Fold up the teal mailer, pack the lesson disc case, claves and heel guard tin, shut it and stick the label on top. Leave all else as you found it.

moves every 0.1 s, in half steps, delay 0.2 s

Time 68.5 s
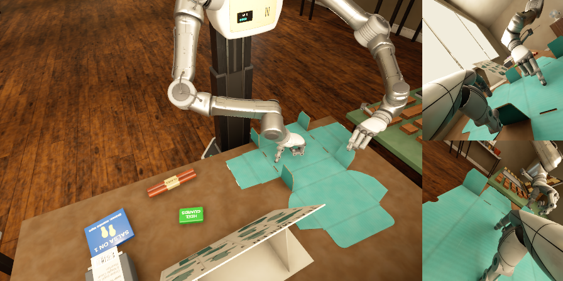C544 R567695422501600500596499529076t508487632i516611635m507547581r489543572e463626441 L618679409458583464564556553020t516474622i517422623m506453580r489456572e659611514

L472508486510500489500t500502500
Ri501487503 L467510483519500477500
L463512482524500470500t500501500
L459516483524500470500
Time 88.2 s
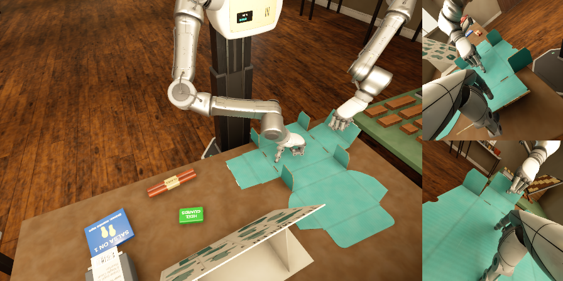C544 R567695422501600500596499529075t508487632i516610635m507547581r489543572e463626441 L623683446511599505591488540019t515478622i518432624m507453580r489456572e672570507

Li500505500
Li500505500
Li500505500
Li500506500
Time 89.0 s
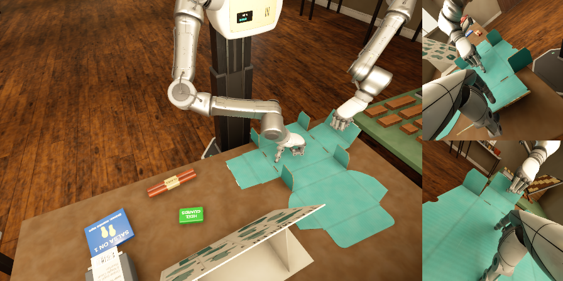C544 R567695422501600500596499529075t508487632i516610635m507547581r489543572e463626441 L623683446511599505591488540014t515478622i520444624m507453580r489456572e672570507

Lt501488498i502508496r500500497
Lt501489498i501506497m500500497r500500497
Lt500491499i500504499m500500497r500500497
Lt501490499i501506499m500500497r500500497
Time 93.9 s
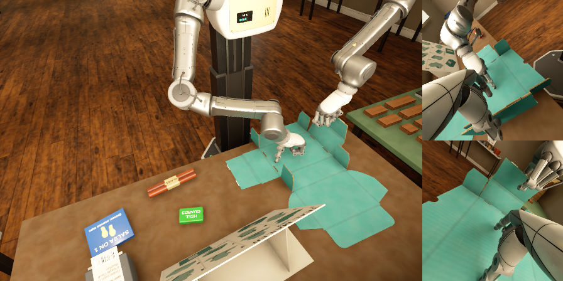C544 R567695422501600500596499529075t508487632i516610635m507547581r489543572e463627441 L603667438522597509589476539033t513487625i517423623m507453580r489456571e664560492

hold
hold
hold
Lt500500499
Lt500501500
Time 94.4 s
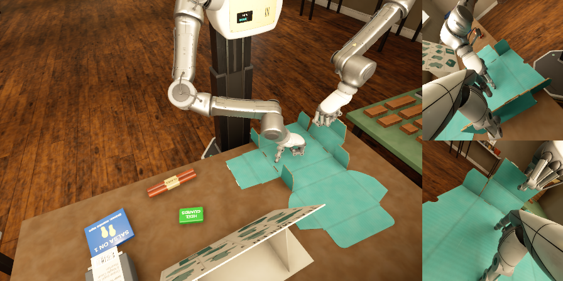C544 R567695422501600500596499529075t508487632i516610635m507547581r489543572e463627441 L603667438522597509589476539030t514484625i517423623m507453580r489456571e664560492

Lt500502500
Lt500502500
Lt500502500
Lt500502500
Ri500487503 Lt500502500
hold
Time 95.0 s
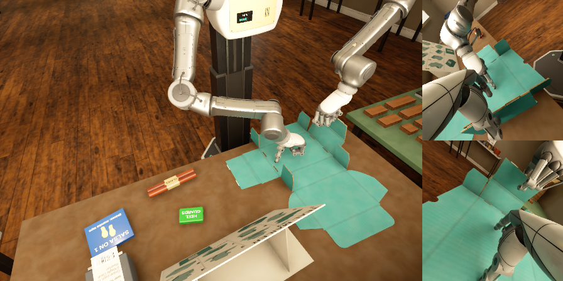C544 R567695422501600500596499529075t508487632i516610635m507547581r489543572e463627441 L603667438522597509589476539032t513486625i517423623m507453580r489456571e664560492

Lt500501500
hold
hold
hold
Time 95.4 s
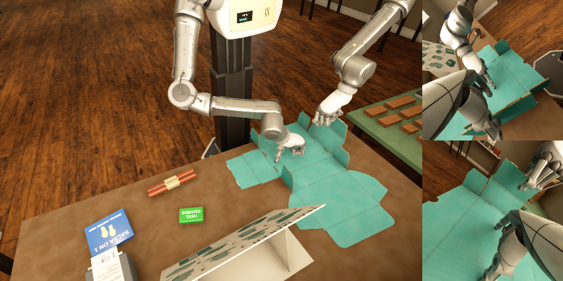C544 R567695422501600500596499529075t508487632i516610635m507547581r489543572e463627441 L603667438522597509589476539034t513488625i517423623m507453580r489456571e664560492

Lt500499500
hold
Lt500498500
hold
hold
Lt500498500
hold
hold
hold
Lt500498500
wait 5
L498498499
L498486499t500500501
L501474494
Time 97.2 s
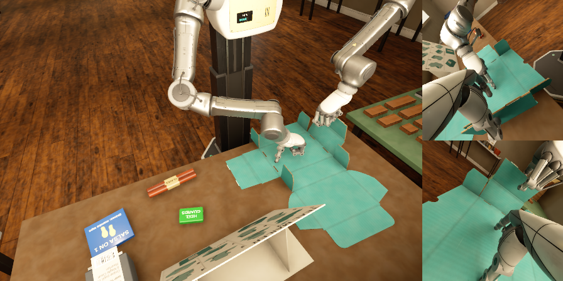C544 R567695422501600500596499529075t508487632i516610635m507547581r489543572e463627441 L603667438522597509589476539032t513486625i517423623m507453580r489456571e664560492

L512466474497500507500
L523474451495502514500t500500499
L532504429494502518500
L538534417492504518500t500501499
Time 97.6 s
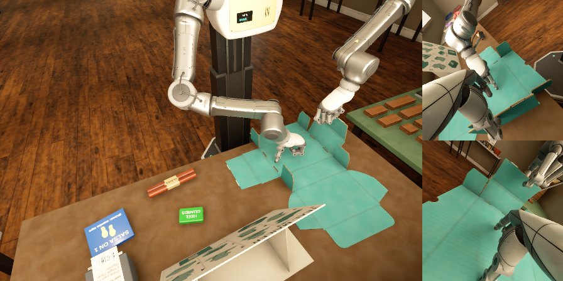C544 R567695422501600500596499529075t508488632i516611635m507547581r489543572e463627441 L604661435519598508590480539033t513487626i517423623m507453580r489456571e664556493

L539550415492504518500
L537554421492502518500
L528558438495502514500t500499500
L520562454496502507500t501496499
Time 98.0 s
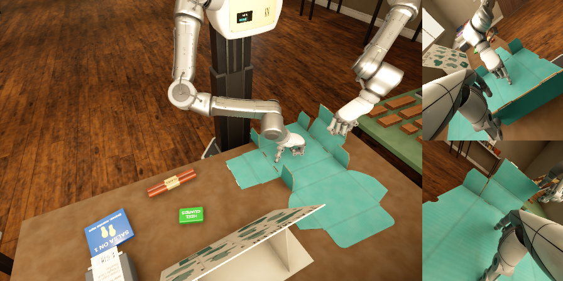C544 R567695422501600500596499529075t508488632i516610635m507547581r489543572e463627441 L612668417505600503592494538034t513488625i517423623m507453580r489456571e661573491

L513558466t501494498e460556479
L509552477e462542480
L506542484t501496498e468532485
L504530489t501497499
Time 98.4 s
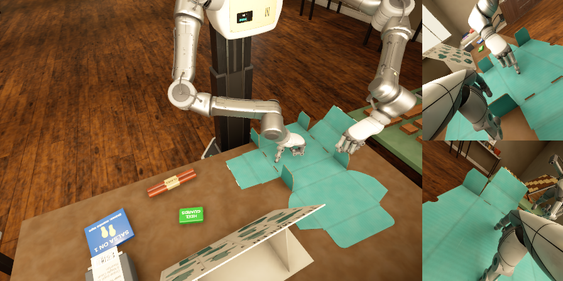C544 R567695422501600500596499529075t508488632i516610635m507547581r489543572e463627441 L616681408499600500593501537029t514483623i517423623m507453580r489456571e653586487

L501514494t501497499
L500506498t501497500
Lt501497500
Lt500497500
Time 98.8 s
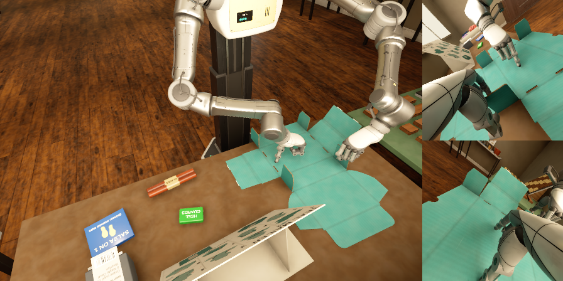C544 R567695422501600500596499529075t508488632i516610635m507547581r489543572e463626442 L616686406500600500593500537026t515479622i517423623m507453580r489456571e650590486

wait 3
Lm499500500
hold
hold
Lm500500501
hold
hold
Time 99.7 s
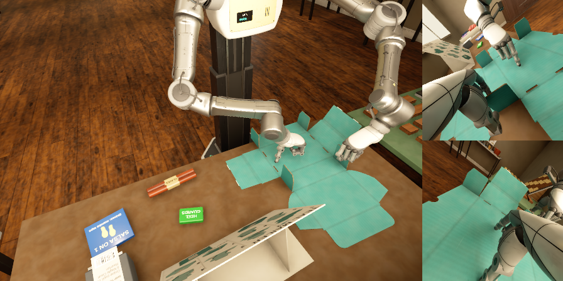C544 R567695422501600500596499529075t508488632i516610635m507547581r489543572e463626442 L617686406500600500593500537022t515476622i517423623m507453580r489456571e650590486

hold
Lm501500500
hold
hold
hold
hold
hold
hold
Lm499500501
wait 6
Ri501487503 Lm501499500
hold
hold
hold
hold
Lt500497500i500503500m500501500
Lt501496500i501505500
Lt501496500
Lt501496500i501505500
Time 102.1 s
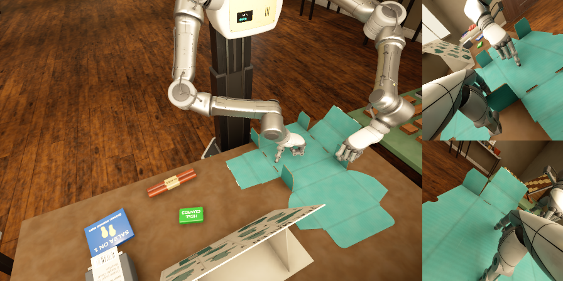C544 R567695422501600500596499529075t508488632i517610635m507547581r489543572e463626442 L617686406500600500593500537019t516474622i517425623m507453580r489456571e650590486

Ri500487503 Lt500496500i500505500
Lt501496500
Lt500496500i500505500
Lt501496500i501505500
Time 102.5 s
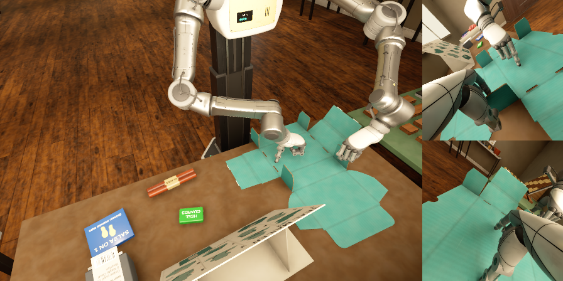C544 R567695422501600500596499529075t508488632i517610635m507547581r489543572e463626442 L617686406500600500593500537012t516470622i518431623m507453580r489456571e650590486

Lt501496500
Lt501496500i501505500
Lt500496500i500505500
Lt501496500i499500500
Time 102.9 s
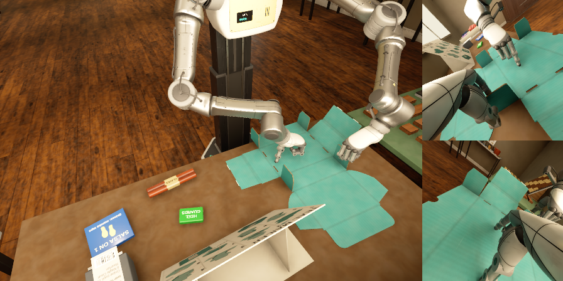C544 R567695422501600500596499529075t508488632i516610635m507547581r489543572e463626442 L617686406500600500593500537004t517465622i519436624m507453580r489456571e650590486

Lt501496501
Lt501496501i500498500
Lt501496500
Lt501495500
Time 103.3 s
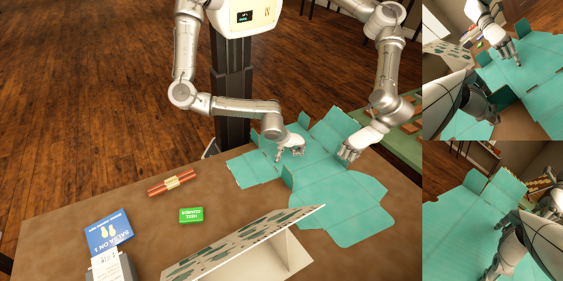C544 R567695422501600500596499529075t508488632i516610635m507547581r489543572e463626442 L617686406500600500593500537000t518460623i519436624m507453580r489456571e650590486

Lt500497499i500503499
Lt501491496i502510495m499500498r500500498
Lt502484492i504518491m500500496r500500497
Lt502483492i504517491r500500497
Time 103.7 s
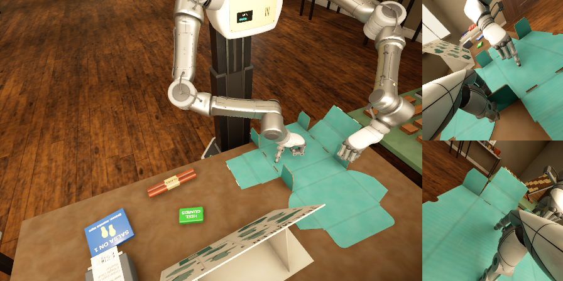C544 R567695422501600500596499529075t508488632i516610635m507547581r489543572e463626442 L617686406500600500593500537000t519455622i519438623m507454579r489456571e650590486

L499498502t501487494i502512494m500500497r500500497
L497494505t501491497i502508497m500500497r500500497
L495490512498500499500t501491497m500500497r500500497
L492486516496500499500t501491496m500500497r500499497
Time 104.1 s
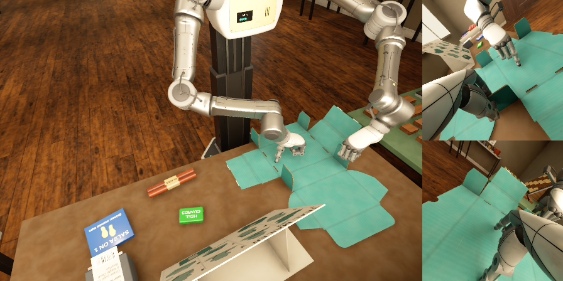C544 R567695422501600500596499529075t508488632i516610635m507547581r489543572e463626442 L617686407500600500593500537000t519454621i519440623m507453575r489456567e651589486

L489484523496500499500t501489495i502511494m500500497r500499497
L487484530496500499500t501487493i502513492m500500497r500499497
L486484534495500497500t501485492i502515491m500500497r500499497
L483486539493500497500t502482491i503517490m500499498
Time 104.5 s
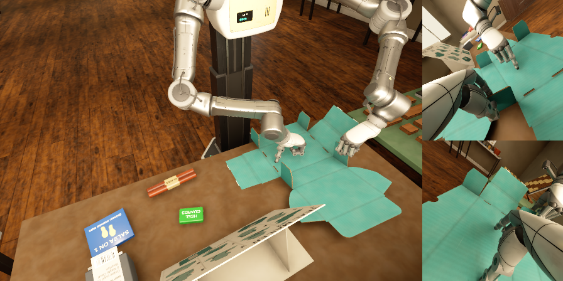C544 R567695422501600500596499529075t508488632i517610635m507547581r489543572e463626442 L615682411501600496593500538000t519454622i520440623m507453571r489455563e656585490

L482492543494500499500t502480490i502519488m500499498r500499498e524470515
L480496544496502499500t502479489i503520487r500499499e519470512
L481502541495502497500t503478488m500499499
L481506541495500497500t503478488i504521487
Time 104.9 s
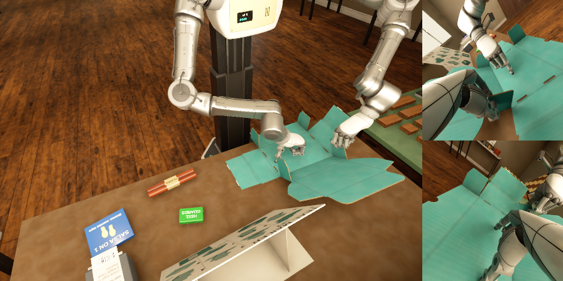C544 R567695422501600500596499529075t508488632i517610635m507547581r489543572e463627442 L612680418503600491593500538000t519454621i520440623m507452568r489454560e662577494

L481512540496500499500t503478489
Ri499487502 L484516537496500499500t503478489
L486520534496502499500t503478489
L485522532496502499500t503478488e508516517
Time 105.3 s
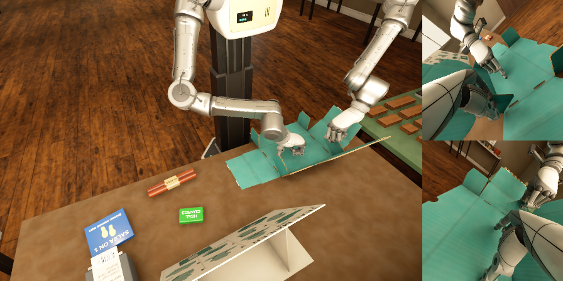C544 R567695422501600500596499529075t508488632i517610635m507547581r489543572e463627441 L609681425505599488593500538000t519454621i519440623m507452568r489454560e664573494

Ri500487503 L486522528t503478488e509526522
L487522524498500500500t503478488e507532523
L492520516t503478488e505532519
L494522510t503478489e501524512
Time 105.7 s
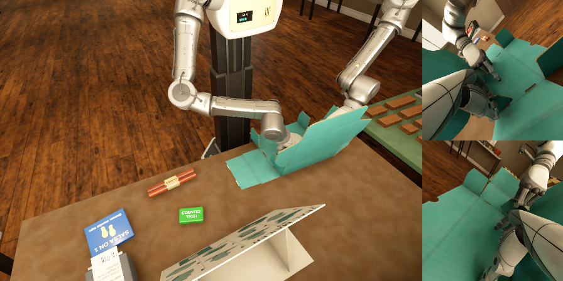C544 R567695422501600500596499529075t508488632i516611634m507547581r489543572e463626441 L607684431506599484593500538000t519454621i519440623m507452568r489454560e666577500

L497524505500500500500t503478489e493520497
L498526500t503478489
L501524498t503478489
L501524498t502478490
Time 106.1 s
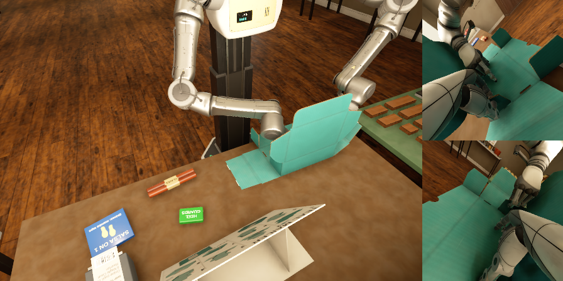C544 R567695422501600499596499529075t508488632i516611634m507547581r489543572e464626441 L606687432506598483593500538000t519454621i519440622m507452568r489454560e666581502

Ri501487503 Lt502478489
Lt502478489
Lt502478489
Lt502477490i504520489
Ri501487503 Lt502477490
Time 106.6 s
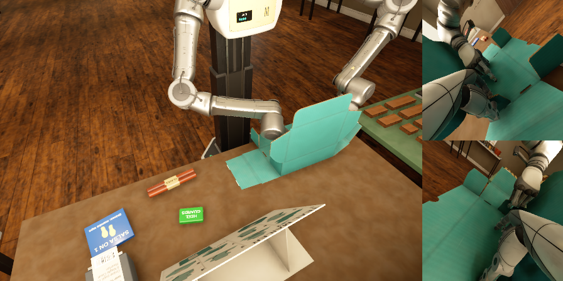C544 R567695422501600500596499529075t508488632i516611634m507547581r489543572e464626441 L606687432506598483593501538000t519455621i520441621m507452568r489454560e666581501

Lt502477490
Lt503477490
Lt503477489
Ri501487503 Lt503477489
Lt503477489
Lt503477489
Lt503477489
Lt503477489
Lt503477489
Lt503477489
Lt503477489
Ri502487503 Lt503477489
Lt503477490
Lt503477490
Lt503477489
Lt503477489
Ri501487503 Lt503477489
Lt503477489
Lt503477489
Lt503477489
Lt503477489
Lt503477489
Lt503477489
Lt503477489
Lt503477489
Lt503477489
R493520504t501510503i500488503 Lt503477489
R490488509t502513503i500489502 Lt503477489
R483452514501498498500t502515502i500487501 Lt503477490
R471426523494496491500t502512500i500491499 Lt503477490
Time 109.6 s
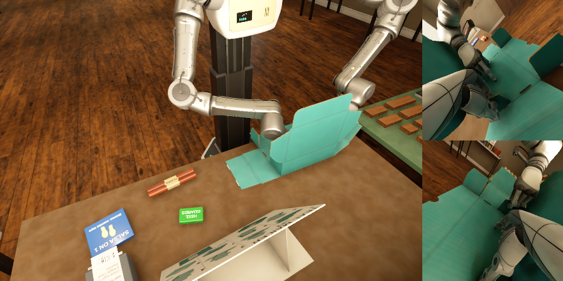C544 R566694422501600500596499529066t509493634i516604636m507547581r489543572e462626441 L606688432506598483593501538000t519455621i520441621m507452568r489454560e666581501

R457426537486496485500t502508499i500493497 Lt503477489
R444438548478494478500t502508496i500492494 Lt503477489
R436450552476492475500t502509493i500491491 Lt503477489
R436462550474490475500t503510490i500491490 Lt503477489
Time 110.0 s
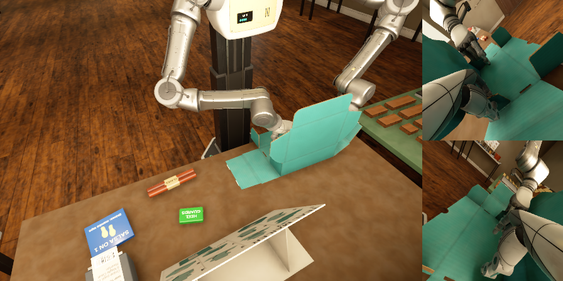C544 R558680428511599490594493532046t512508633i516592633m507547581r489543572e446624445 L606688432506598484593501538000t519455621i520441622m507452568r489454560e666582502

R439472547472490476500t502510492i500491494 Lt503477489
R447486544470492476500t502509495i500496497 Lt503477489
R452496540468492479500t500501498i500496499 Lt503477489
R453504538466492479500i501497499 Lt503477489
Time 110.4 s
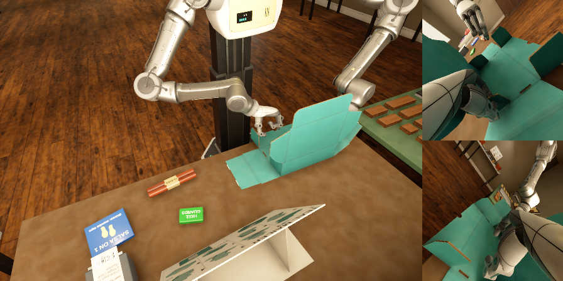C544 R546673437529591472590484541028t515520623i516581624m507547581r489543572e425624460 L606688432506598484593501538000t519455621i520441622m507452568r489454560e666582501

R455508537466492479500t500498500 Lt503477489
R457512535467494481500t500502500 Lt503477489
R461516528467494481500t501504500 Lt503477489
R477532514472496484500t501504500 Lt503477489
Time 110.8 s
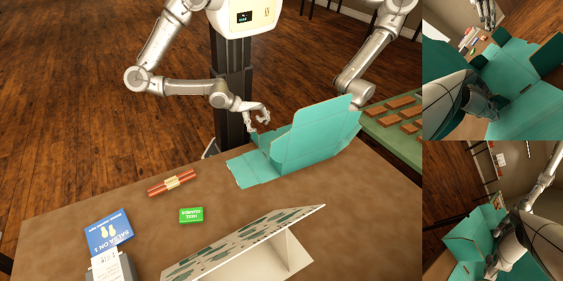C544 R537674444544577454585482549027t515519622i517578623m507547581r489543572e412624477 L606688432506598484593501538000t519455622i520441622m507452568r489454560e666581501

R492542502477498489500t500501500m500500499 Lt503477489
R501540496484500494500t500509498i501490498m500500497r500500498 Lt503477489
R503530497489500496500t500501500i499500501m500500499r500500499 Lt503477489
R502516500t500506499i500496499m500500499r500500499 Lt503477489
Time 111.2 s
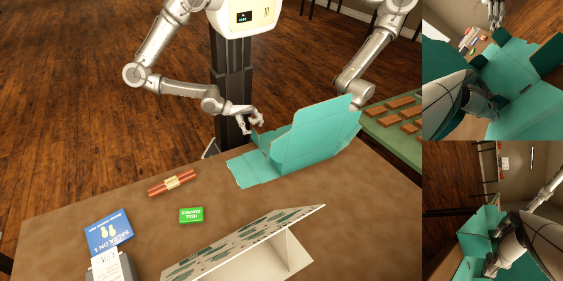C544 R534680445551564443582483554022t515524622i518576623m507547580r489543571e410626487 L606688432506598484593501538000t519455622i520441622m507452568r489454560e666581501

R500504500t499497501i499505501m500500502r500500501 Lt503477489
Rm500500501 Lt503477489
Lt503477489
Lt503477489
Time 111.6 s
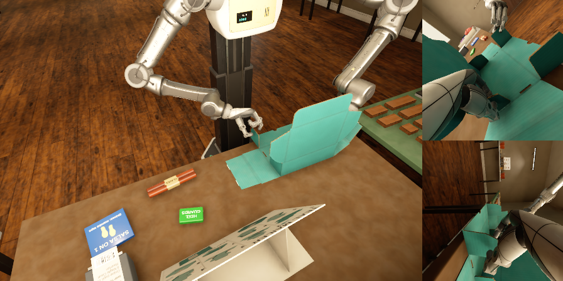C544 R534682444552562441582484555019t516526622i517575623m507547580r489543571e411627488 L606688432506598484593501538000t519455622i520441622m507452568r489454560e666581501

Lt503477489
Lt503477489
R502498500 Lt503477489
Lt503477489
Lt503477489
Lt503477489
Rt500501500 Lt503477489
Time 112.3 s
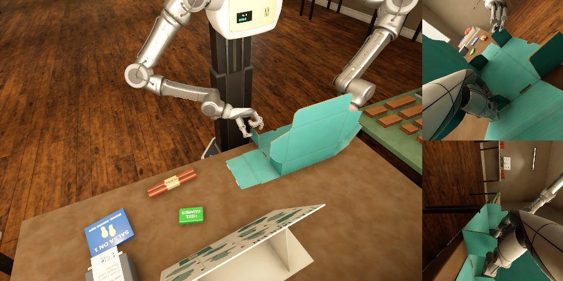C544 R534682444551562441582484555022t515524622i517577623m507547580r489543571e411627488 L606688432506598484593501538000t519455622i520441622m507452568r489454560e666581501

Rt501504500i501497501 Lt503477489
Rt501505500i501496501 Lt503477489
Rt501505500i501495500 Lt503477489
Rt501505500i500494500 Lt503477489
Rt501505500i500494500 Lt503477489
Rt501505500i500495500 Lt503477489
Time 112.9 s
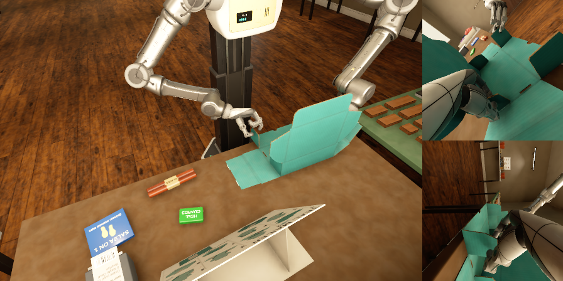C544 R534682444551562441582484555014t516530622i518572624m507547580r489543571e411627488 L606688432506598484593501538000t519455622i520441622m507452568r489454560e666581501

Rt501505500i501494500 Lt503477489
Rt501505500i501494500 Lt503477489
Rt501505500i501494500 Lt503477489
Rt501505500i501494500 Lt503477489
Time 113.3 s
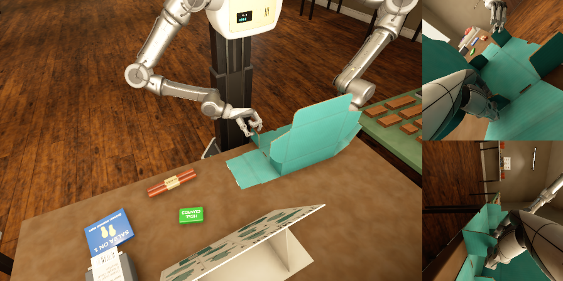C544 R534682444551562441582484555004t517536622i519565624m507547580r489543571e411627488 L606688432506598483593501538000t519455622i520441622m507452568r489454560e666581501

Rt501505500i501494500 Lt503477489
Rt501505500i500494500 Lt503477489
Rt501505500i500495499 Lt503477489
Rt501505498i501495497 Lt503477489
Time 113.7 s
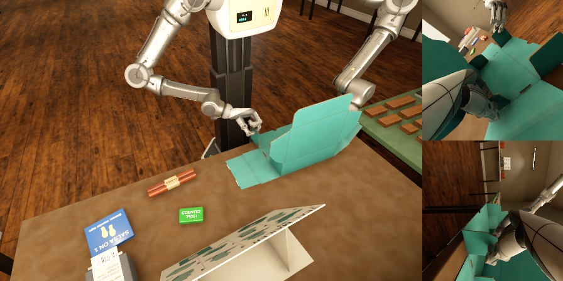C544 R534682444551563441582484555000t518541623i520559624m507547580r489543571e411627488 L606688432506598483593501538000t519455622i520441622m507452568r489454560e666581501

Rt501514494i503486491m500500497r500500497 Lt503477489
Rt503522489i505479485 Lt503477489
R502500500504500501500t503524488i505477484m500500496r500500497 Lt503477489
R503498497514500505500t503524488i505477484m500500497r500500497 Lt503477489
R506494492525500509500t502524488m500500497r500500497 Lt503477489
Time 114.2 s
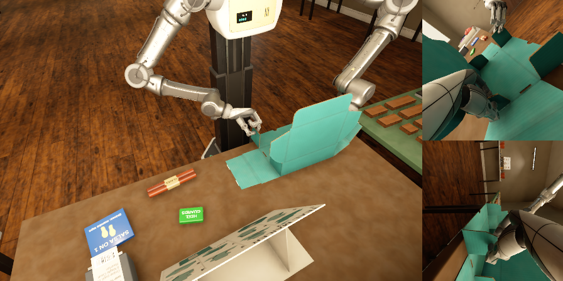C544 R534682444551563441582484554000t518542622i519558624m507547577r489543569e411627487 L606688432506598484593501538000t519455622i520441622m507452568r489454560e666581501

R509490486531500511500t502524488m500500497r500500497 Lt503477489
R510490481534500513500t503524488m500500497r500501497 Lt503477489
R511490477536498514500t503524488m500500497r500501497e517460406 Lt503477489
R511492477536498514500t503524488m500500497r500501497e521452398 Lt503477489
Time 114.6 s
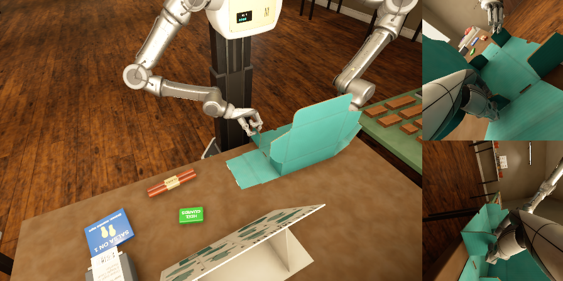C544 R535681442546575453584480550000t518543622i520558624m507547574r489544565e413623475 L606688432506598484593501538000t519455622i520441622m507452568r489454560e666581501

R511492477536498514500t503524488m500500497r500501497e526442393 Lt503477489
R511494477538498514500t502524489m500500497e532438394 Lt503477489
R513496476538498514500t502523489m500501498r500501498e540436398 Lt503477489
R512498474538498514500t502523489m500501498r500502499 Lt503477489
